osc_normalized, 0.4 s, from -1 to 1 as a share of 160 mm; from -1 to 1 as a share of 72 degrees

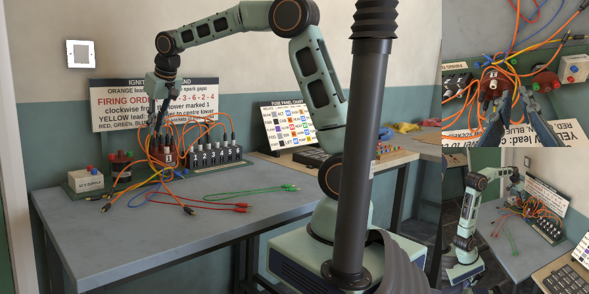R 595 195 191, 43 0 -90, -14 99 -6, 18. Base. Camera -398 655 387, 79 -57 -23, -58 -81 2

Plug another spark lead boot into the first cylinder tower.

[-0.451, 0.429, -0.138, -0.089, 0.170, 0.276, 0.75, 0.000, 0.000, 0.000]
